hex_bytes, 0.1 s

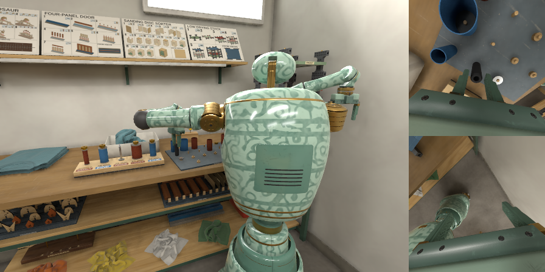R 704 178 1006, 0 100 0, 100 0 -7, 110. L -174 362 1161, 0 100 -1, 72 0 -69, 36. Base. Camera 445, 0 26 97, 100 1 0

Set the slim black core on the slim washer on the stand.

8008008008008008000008007FF83E800800800AC7800800800
